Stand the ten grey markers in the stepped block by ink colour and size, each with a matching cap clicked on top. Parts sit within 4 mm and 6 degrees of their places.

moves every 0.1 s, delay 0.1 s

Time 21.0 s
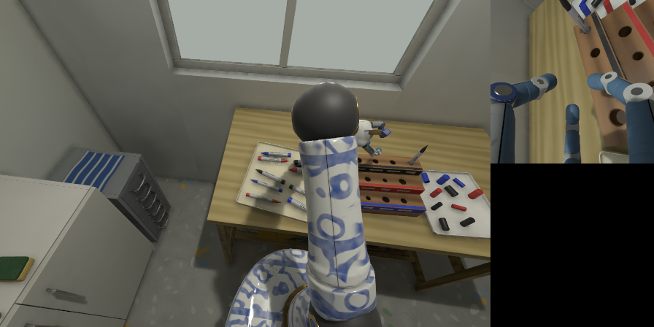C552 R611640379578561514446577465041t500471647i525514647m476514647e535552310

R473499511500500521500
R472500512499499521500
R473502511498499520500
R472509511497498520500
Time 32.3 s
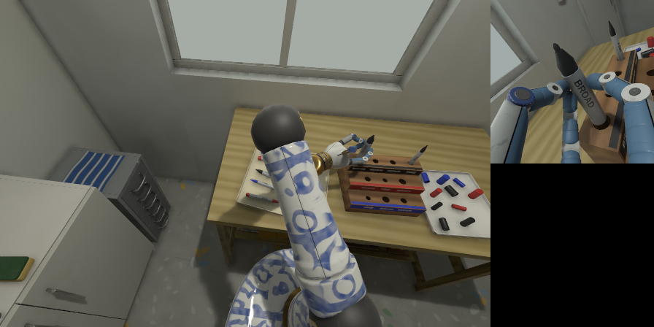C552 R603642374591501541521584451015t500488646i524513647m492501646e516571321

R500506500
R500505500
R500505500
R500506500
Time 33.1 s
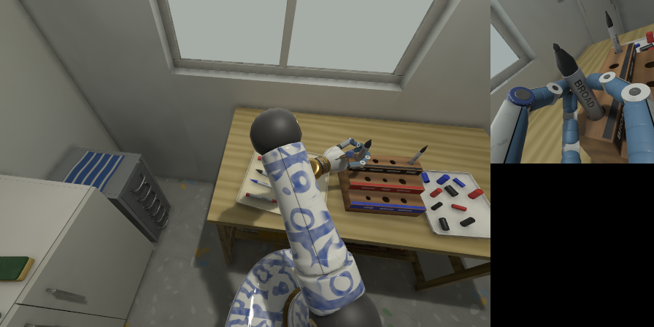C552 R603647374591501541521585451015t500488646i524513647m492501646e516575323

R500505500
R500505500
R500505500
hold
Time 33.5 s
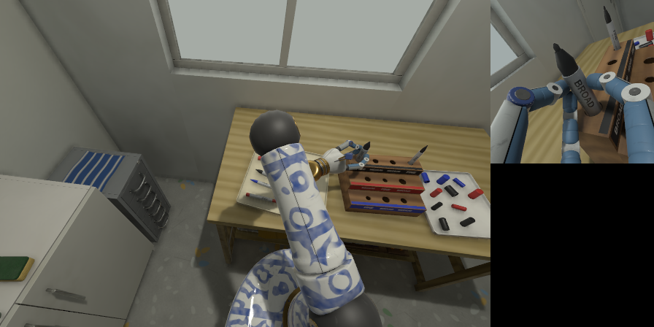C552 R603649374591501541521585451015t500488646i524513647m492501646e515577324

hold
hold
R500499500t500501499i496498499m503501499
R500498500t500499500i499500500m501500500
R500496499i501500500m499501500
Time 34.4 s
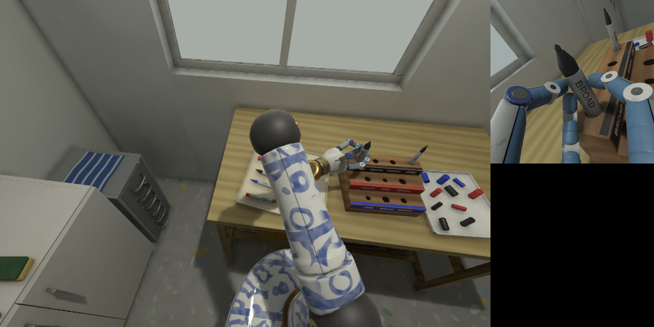C552 R603647374591501541521585451021t500485646i526515647m490503646e516575323

R501494499t500486500i509505499m485511500
R500496499i506503499m487510500
Ri501501500
Ri498499500
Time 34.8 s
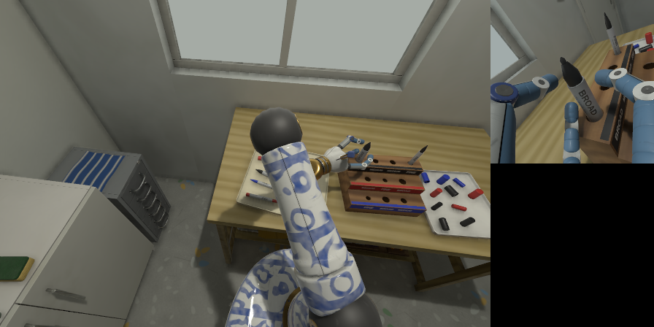C552 R603645374591501541521584451046t500472646i533519646m476513646e516574323

Ri496498500
R499499500i496498500
R496498498i496498500
R491498496i496498500
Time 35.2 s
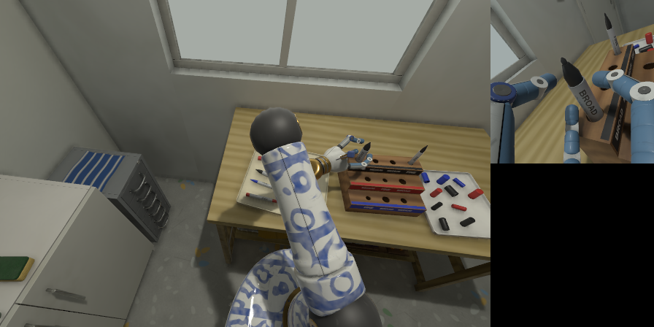C552 R602645373591501541521584451045t500471646i529517646m475514646e515573322

R486496493i497498500
R483494491500501501500
R485493493500503505500
R489492495501505509500
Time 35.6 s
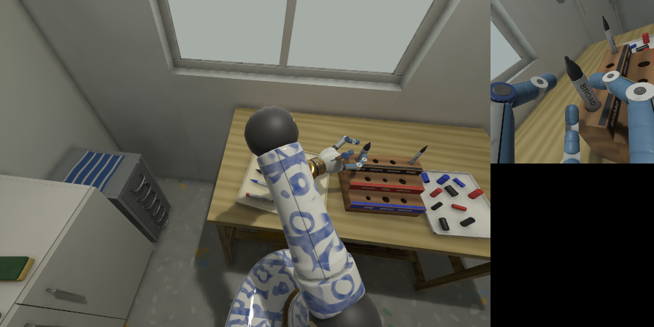C552 R596643371592503539518585451042t500471646i526515646m475514646e513569318

R491494496501507513500
R490496495502509516500
R488498495502510518500
R487498494502510519500
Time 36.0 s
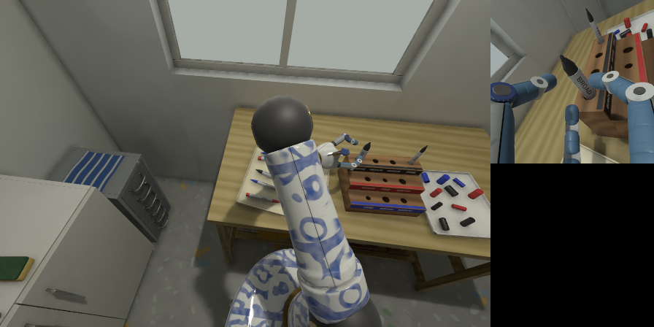C552 R591642368593522529494588452042t500471646i526515646m475514646e517558312

R487498494502510518500
R488498494502509518500
R488498494502509518500
R489498494502510518500
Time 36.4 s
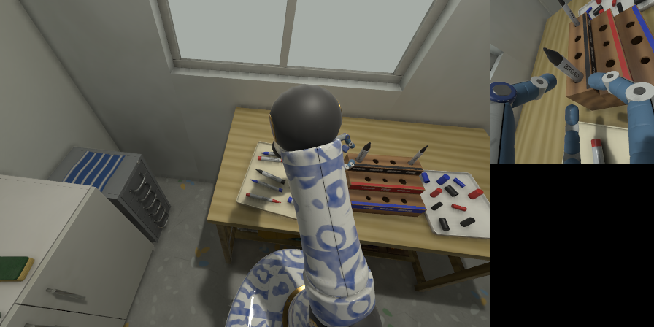C552 R586642366588544518466584458042t500471646i526515646m475514646e523550305

R489498494502510518500
R488499494502510518500
R488499494502509518500
R489499494502509518500
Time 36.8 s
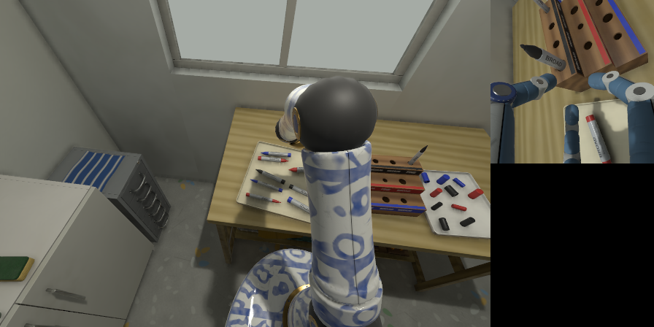C552 R580642363576565509441574467042t500471646i526515646m475514646e530544300

R489498494502510518500
R488498494502510518500
R488499493502509518500
R489500493502509519500
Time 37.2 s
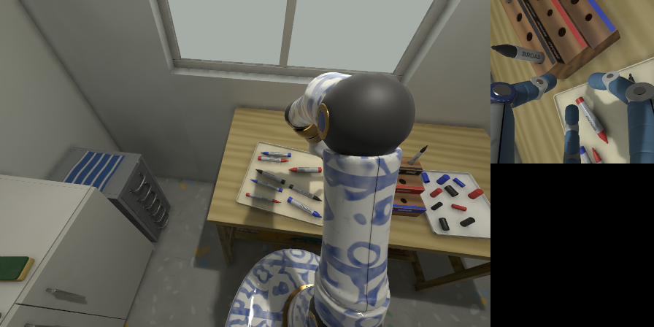C552 R575642360558582502420557479042t500471646i526515646m475514646e536541295

R490504494501509519500
R489510494501509518500
R488521494502510518500
R489530493502510518500
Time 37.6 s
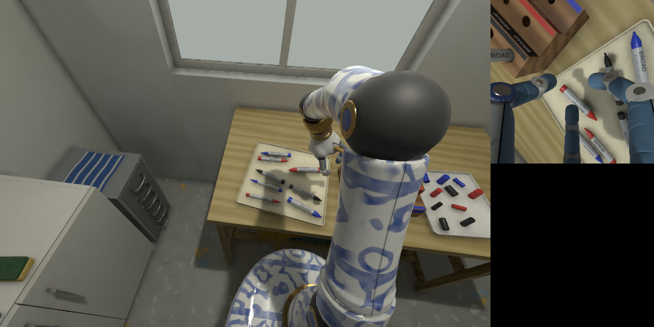C552 R569648357532595498405532495042t500471646i526515646m475514646e541540294

R490538493502509518500
R490542494502509518500
R491540494502509517500
R494535495502508516500
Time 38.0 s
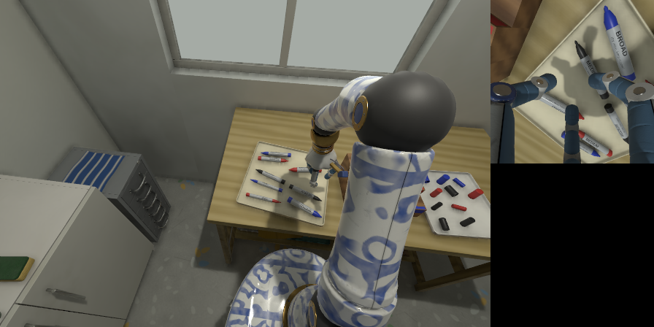C552 R564665355508600499401508508042t500471646i526515646m475514646e548543300

R497524497502505511500
R499515499501503506500
R499507499
hold
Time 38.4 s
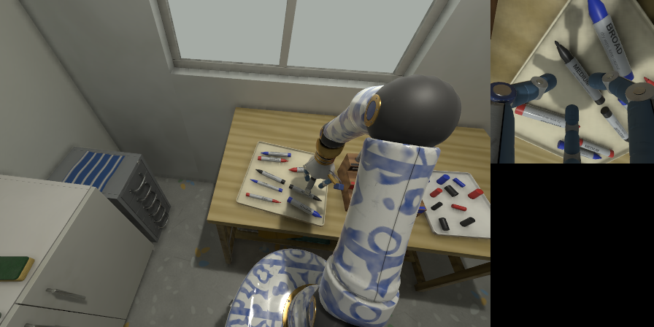C552 R563671354500600499401500512042t500471646i526515646m475514646e553546303

hold
hold
R500508500
R500516499
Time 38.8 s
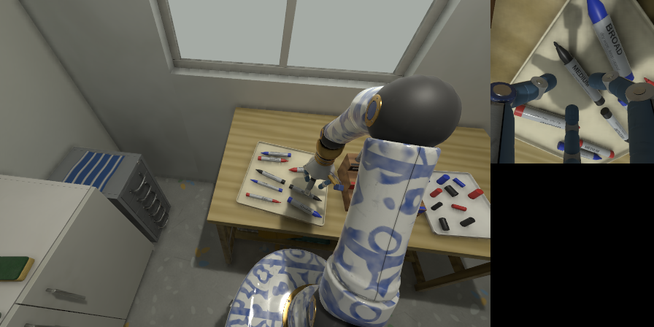C552 R563673354500600500401500512042t500471646i526515646m475514646e553547303

R500520499
R500519499
R500517499
R500515500
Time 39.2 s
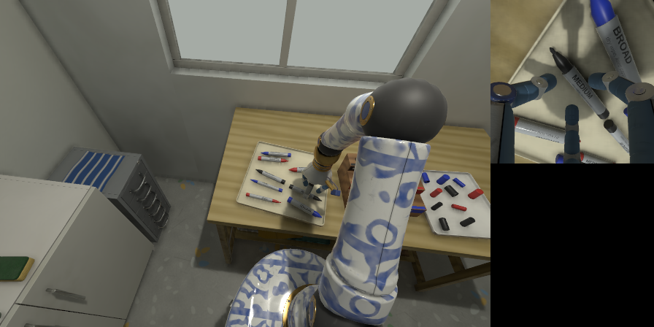C552 R563679354500600500401500512042t500471646i526515646m475514646e554551308

R500509500
hold
hold
Rt500502500i498499500m502499500
Rt500504500i496498500m504498500
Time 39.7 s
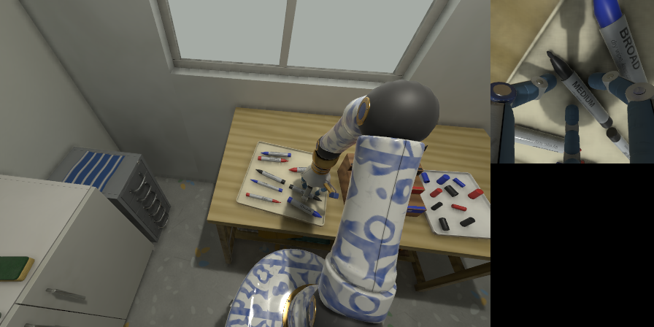C552 R563682354500600500401500512041t500472646i525514646m475514646e555552309

Ri496498500m504498500
Rt500504500i496498500m504498500
Rt500504500i496498500m504498500
Rt500504500i496498500m504498500
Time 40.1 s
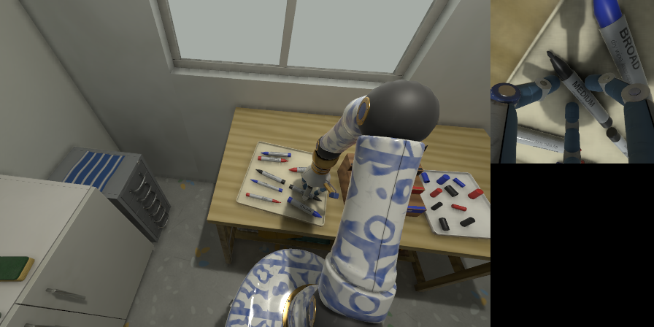C552 R563682354500600500401500512030t500477646i520512647m480511646e555552309

Rt500504500i496498500m504498500
Rt500504500i499499500m504498500
Rt500504500i501500500m504498500
Rt500505500m504498500
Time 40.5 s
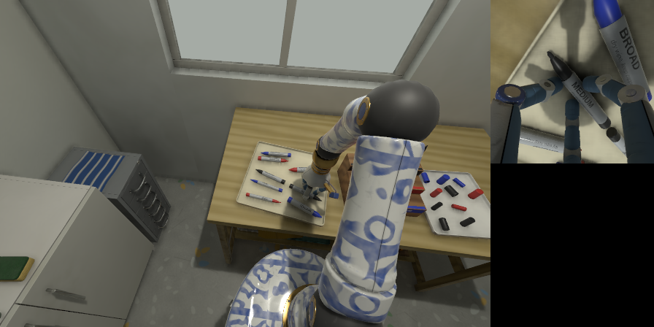C552 R563682354500600500401500512025t500480647i520512647m484509647e555552309

Rt500505500m504498500
Rt500505500m504497500
Rt500505500m504497500
Rt500506500m504497500
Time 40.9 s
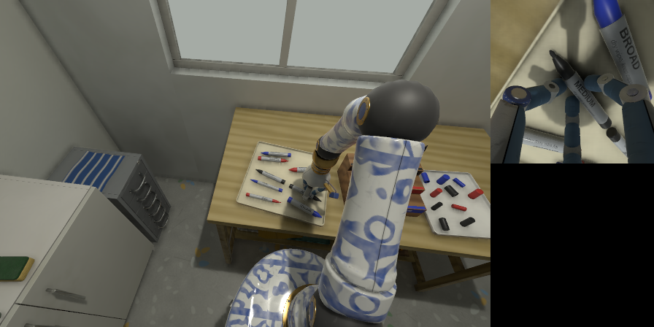C552 R563682354500600500401500512019t500485647i521513647m488506647e555552309

Rt500506500m505498500
Rt500507499m505498500
Rt500507499m505497500
Rt500504498i496497498m503499498
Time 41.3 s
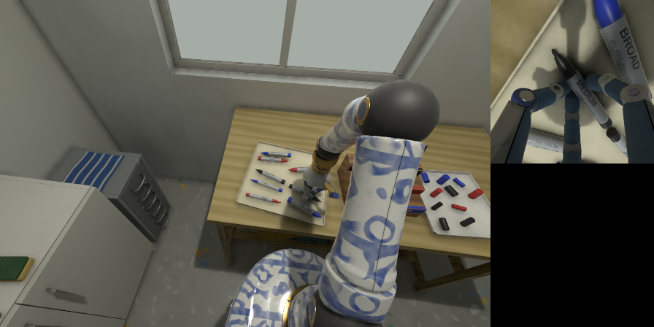C552 R563682354500600500401500512013t500491648i522513648m492504648e555552309

Rt500505497i492495497m506497496
hold
Rt500504498m504498498
Rt500503498i494496497
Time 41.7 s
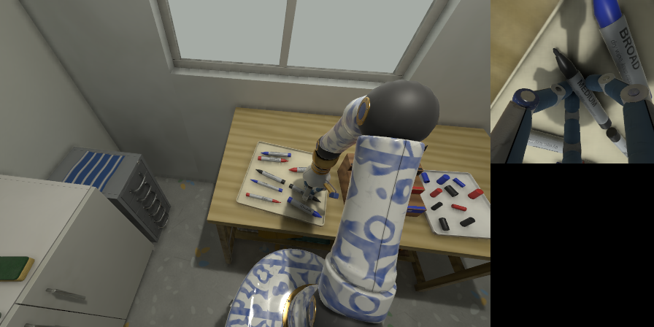C552 R563682354500600500401500512011t500492647i522513647m493503646e555552309

hold
Ri494496498
hold
hold
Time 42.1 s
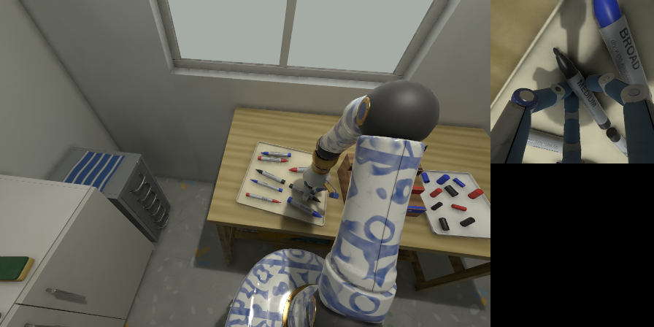C552 R563682354500600500401500512012t500491646i522513647m493503646e555552309

R500495500
R500488499
R500476499500501501500
R501465500500502501500
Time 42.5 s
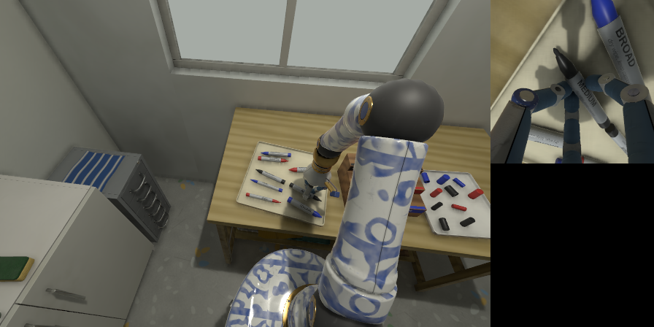C552 R563677354500600500401500512012t500491646i522513647m493503646e554549306

R503457501499506501500
R505454502497510502500
R508453503496515504500
R510453504495518504500t500504498i493495497m505498497e498490485
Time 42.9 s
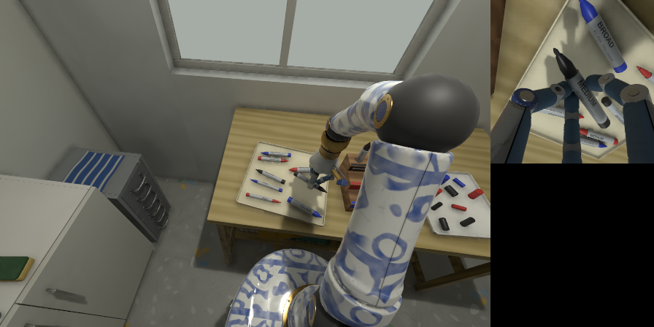C552 R565658354497600497403498526012t500491646i522513647m493503646e554542297

R511453503495519504500e498492488
R511453504495519505500e500494490
R513453504495519505500
R512453504495519505500
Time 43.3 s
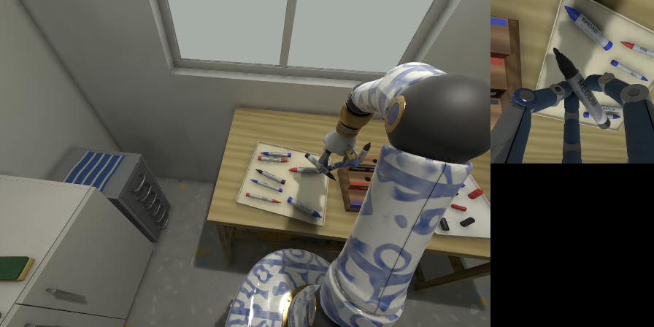C552 R569639356489599493414494551011t500491646i522513647m493503646e553540292

R512456503495519505500
R512460503495519505500
R513470503495518506500
R513480504495518506500
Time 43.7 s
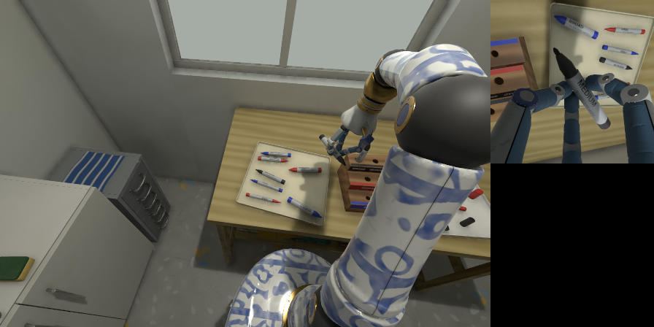C552 R574622357480597491431493572011t500491646i522513647m493503646e555539291

R512491504495519506500
R512497504495519506500
R512500503495518506500
R513501503495518506500t500503499i494496498m503499499
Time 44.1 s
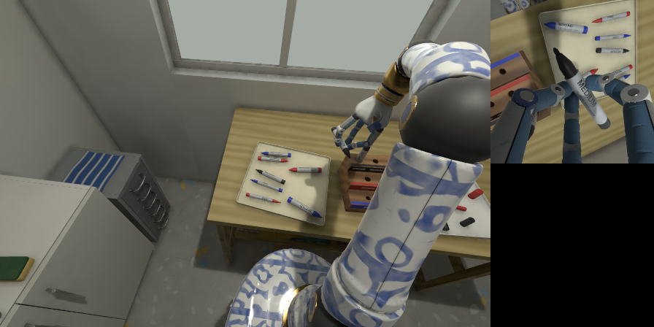C552 R579620358469595491454493588011t500491646i522513647m493503646e560542295

R512501503495518506500
R512501503495518507500m503499498
R512501503495518507500
R512500502495518507500
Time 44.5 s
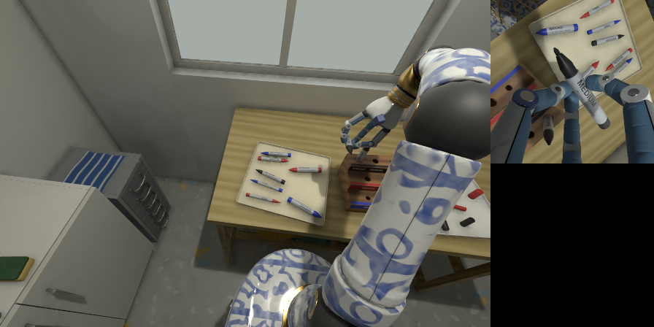C552 R583620359458590494479497598012t500491647i522513647m493503646e565546298

R512500502495518507500
R512500502495518508500
R512501503495517508500
R512501503495517508500
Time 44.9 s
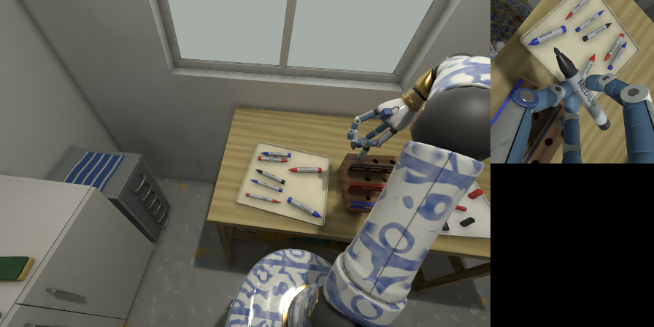C552 R588620361447585499504503600012t500491647i522513647m493503646e570549300

R512500502495517508500
R512500502495517508500
R512500502495517509500
R512501502495517509500
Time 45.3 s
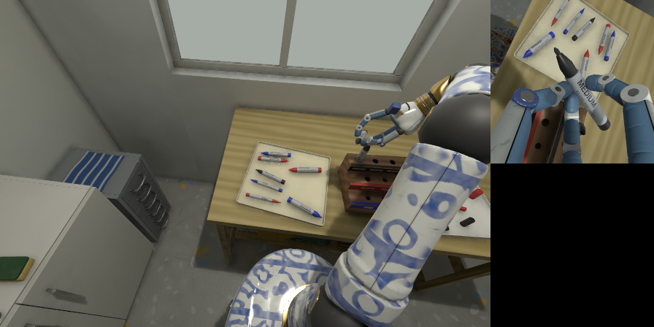C552 R592620362438578508528513595012t500491647i522513647m493503646e575553301

R512501502496517510500
R512500502496517510500
R512501502496516510500
R511501502496516510500
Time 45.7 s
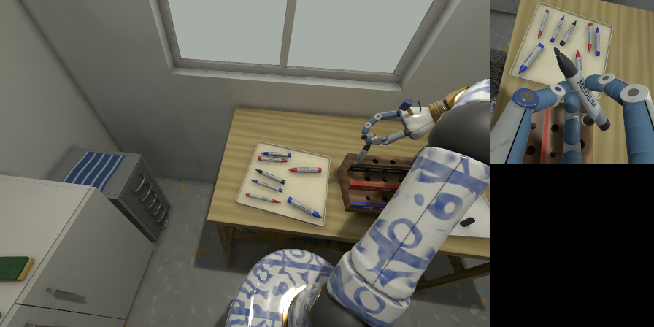C552 R597620363431570519547524585012t500491647i522513647m493503646e581555301

R511501502496516511500
R512500502496516512500
R512500502496516512500
R511500502497516512500
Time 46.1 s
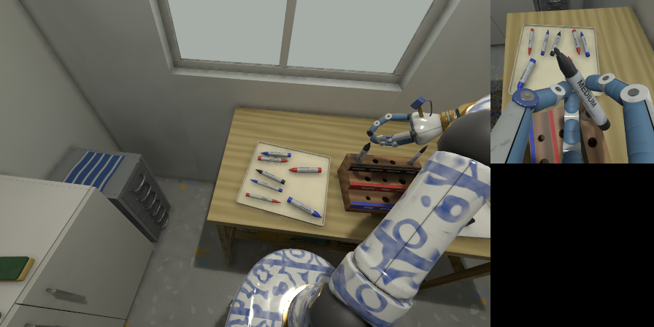C552 R602620365426558533561539569012t500491647i522513647m493503646e585558300

R511501502497515512500
R511501502497514512500
R511501502497515513500
R511501502498515514500e507504498
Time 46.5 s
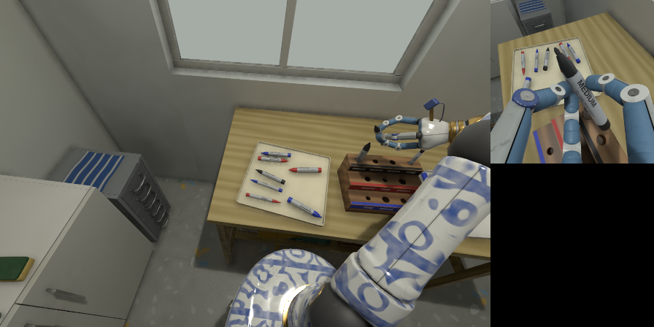C552 R606620366425548545566551555012t500491647i522513647m493503646e589560298

R511501502499514514500
R511501502499514514500
R511500502499514514500
R511501501499514515500
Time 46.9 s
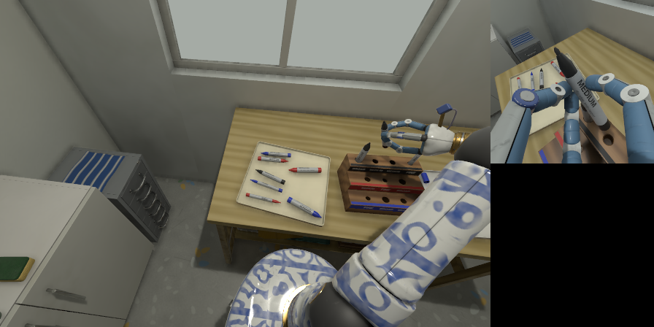C552 R611620367427533560564566541012t500491647i522513647m493503646e593562296

R511503502500513515500
R511506502501513515500
R510513502502512515500
R510522502502512516500
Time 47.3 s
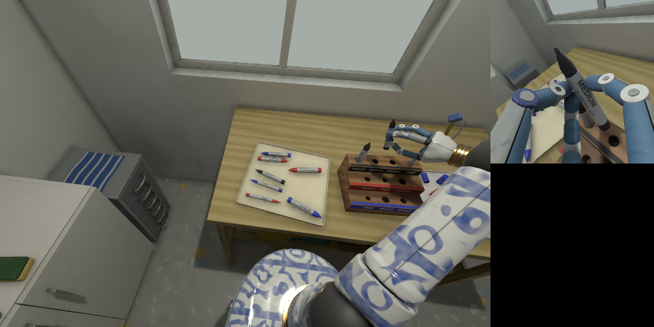C552 R616623368434518573554578530012t500491647i522513647m493503646e597565295

R509529502502511515500
R508530501502510514500
R504523500502507510500
R502515500501504506500
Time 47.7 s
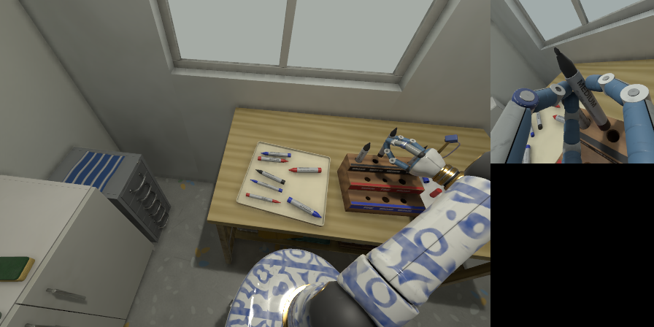C552 R619634369443502582541587526012t500491647i522513647m493503646e603573295

R500507500
hold
hold
R500500500
R500502500501500500500
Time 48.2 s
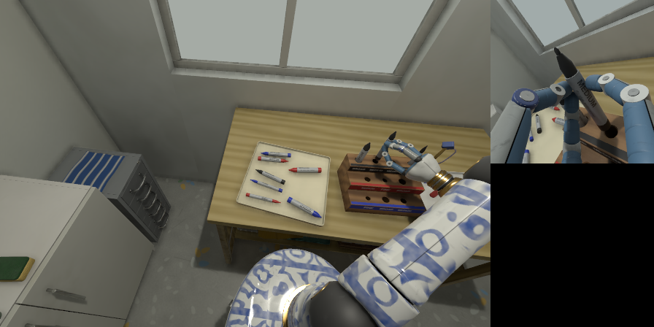C552 R619635369444502583541588526012t500491647i522513647m493503646e604575295

R501504499502500501500
R502506498502500501500
R502506498502500501500
R501505499502500501500
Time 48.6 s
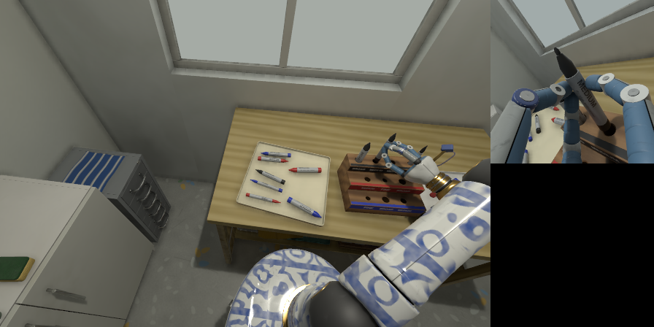C552 R620637368444499583540587528012t500491647i522513647m493503646e606577295

R500506499
R500506500
R500506500
R500506500
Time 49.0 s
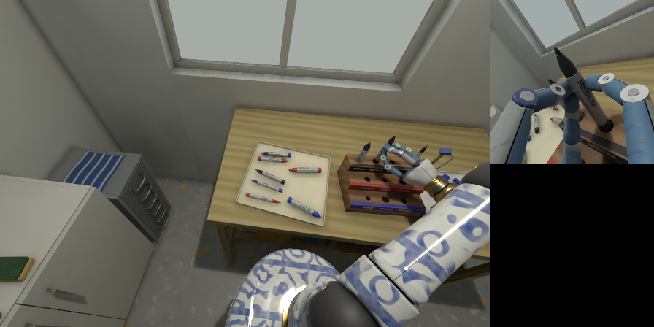C552 R620640368444497583539587529012t500491647i522513647m493503646e607580295

R500506500
R500506500
R500506500
R500506500
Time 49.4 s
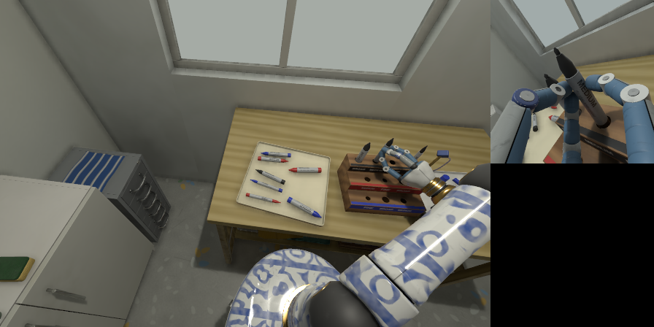C552 R620643368444498583539587529012t500491647i522513647m493503646e608582296

R500505500
R500505500
R500506500
R500506500
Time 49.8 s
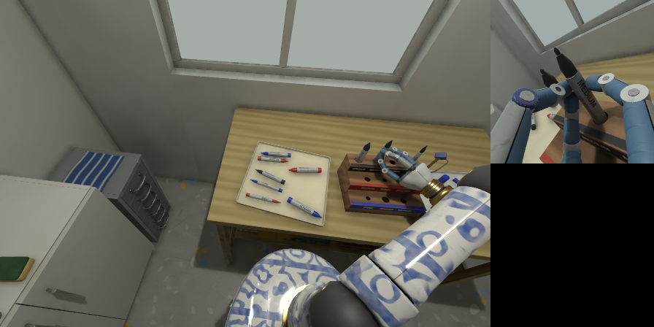C552 R620645368444498583539587529012t500491647i522513647m493503646e609583296

R500506500
R499506500
R499506500
R500506500e499505504
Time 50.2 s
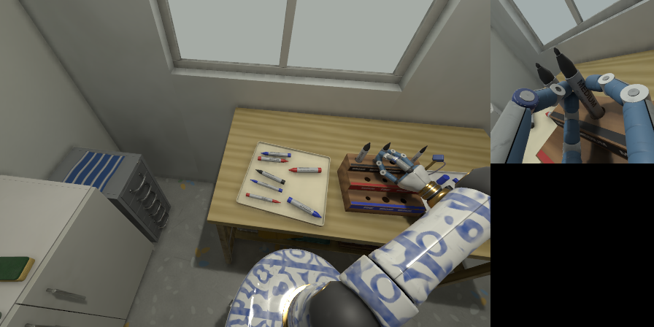C552 R620648368444498583539587529012t500491647i522513647m493503646e609585296

R500506500
R500505500
hold
hold
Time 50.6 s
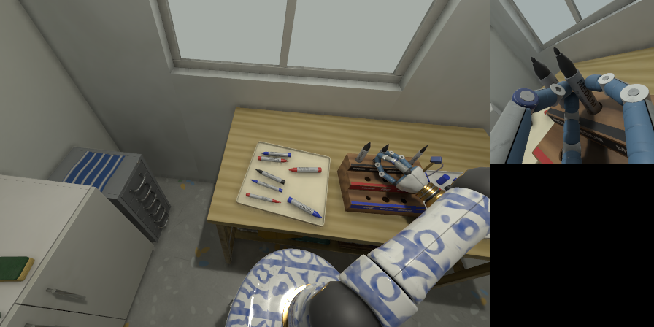C552 R620649368444498583539587529012t500491647i522513647m493503646e609587297

hold
R500499500t500502499m502499499
R500498500t500495499i497497498m496503500
R501497500t500486500i500499499m488508501
R501497500t500483500i501500499m485510501
R501496501t500485501i502501500m487509501
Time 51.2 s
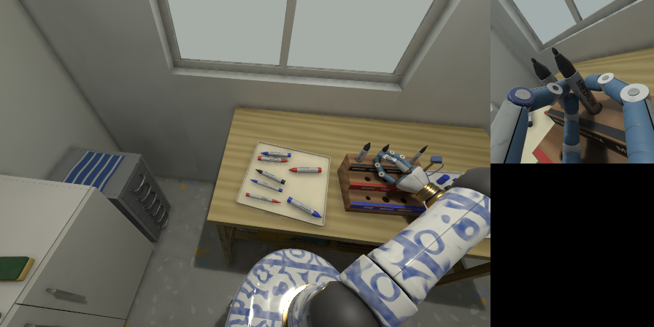C552 R620648368444498583539587529022t500482646i522512646m487507646e609586297

R501496501t500493500m493505500
R501497501t500499500i501501500m497502500
hold
hold
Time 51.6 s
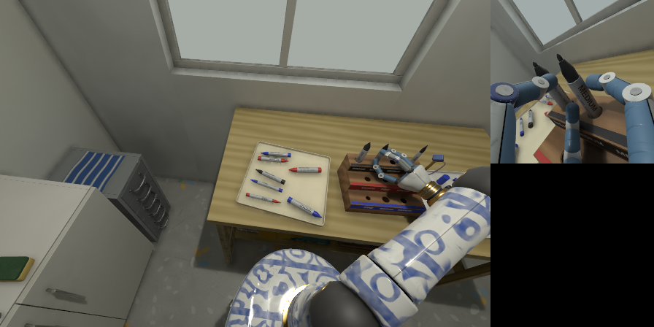C552 R620647369444498583539587529037t500473647i523513646m477514647e609586297

hold
R502499496
R505497492
R509494487
R510491485
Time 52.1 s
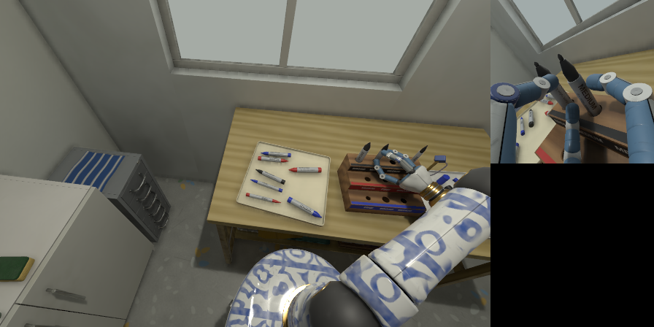C552 R622646367444498583539587529037t500474647i523514646m477514647e610585296

R507484489499500500500
R500475494498499500500
R490464499493496500500
R481457502488494500500t500497500i502501500m498501500
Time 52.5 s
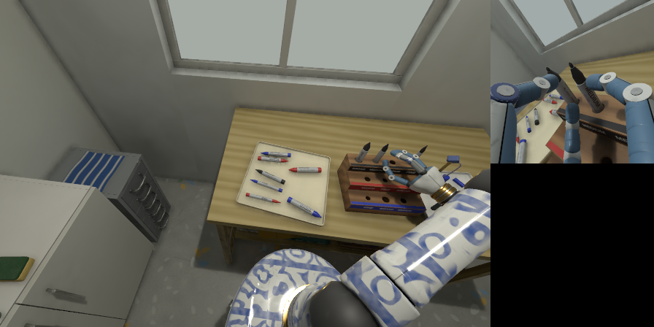C552 R623639363443500582539588527037t500474647i523514646m477514647e607576293

R473455504485493499500
R467456505484492499500t500498500
R465462505483492498500
R463469506483492497500
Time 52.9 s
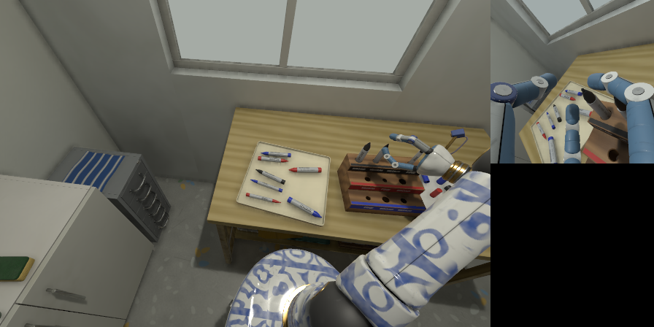C552 R612621364435517574537592511041t500471647i525514646m475515647e592558292

R462480505483492495500
R462490505483492495500
R461495505482493494500
R462498506483494493500
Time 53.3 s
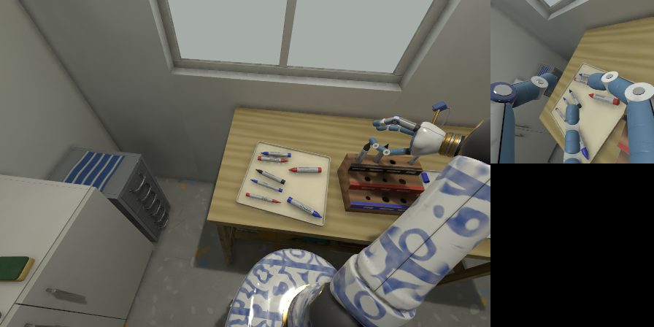C552 R596615366430538560543590493042t500471647i525515646m475515647e579548292

R462498506484494492500
R462498506484494491500
R461499505484494489500
R461501505485494488500
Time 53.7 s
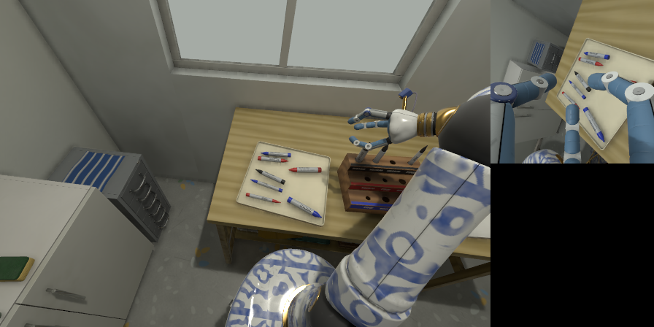C552 R580615368431559543554581476042t500471647i525515646m475515647e567543292

R461507506486494487500
R461515506487494487500
R461525505488494486500
R461533505489494485500
